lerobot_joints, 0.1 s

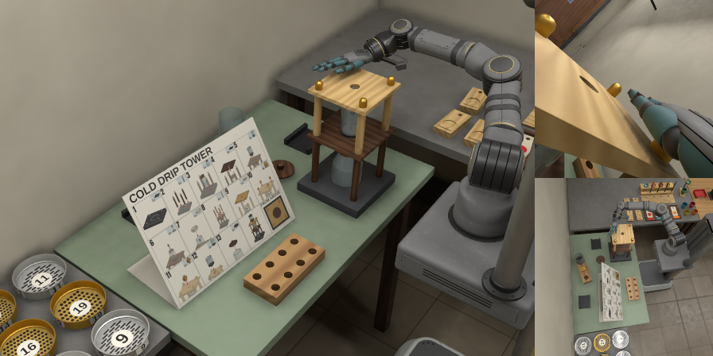R joints -105 -73 -101 70 0 68 -82, 544 -130 296, 23 49 -84, 46 70 54, 24, tips 47 87 62, 22 120 82, 4 127 89. Torso joints 573. Base. Camera -258 1199 1237, 48 -61 -63, -79 -61 -1
{"j1.pos": -105.4, "j2.pos": -72.9, "j3.pos": -101.1, "j4.pos": 69.8, "j5.pos": -0.2, "j6.pos": 67.8, "j7.pos": -81.9, "grip.pos": 29, "thumb_x.pos": 46.9, "thumb_y.pos": 87.3, "thumb_z.pos": 62.5, "index_x.pos": 22.4, "index_y.pos": 120.1, "index_z.pos": 81.7, "middle_x.pos": 3.7, "middle_y.pos": 126.7, "middle_z.pos": 88.5, "t1.pos": 573.4, "forward.pos": 0.0, "left.pos": 0.0, "turn_left.pos": 0.0}

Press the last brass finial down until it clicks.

{"j1.pos": -106.0, "j2.pos": -73.9, "j3.pos": -102.0, "j4.pos": 69.4, "j5.pos": -0.5, "j6.pos": 67.3, "j7.pos": -82.8, "grip.pos": 30, "thumb_x.pos": 47.0, "thumb_y.pos": 87.6, "thumb_z.pos": 62.5, "index_x.pos": 22.3, "index_y.pos": 119.4, "index_z.pos": 82.5, "middle_x.pos": 3.7, "middle_y.pos": 129.5, "middle_z.pos": 84.4, "t1.pos": 573.1, "forward.pos": 0.0, "left.pos": 0.1, "turn_left.pos": 0.0}
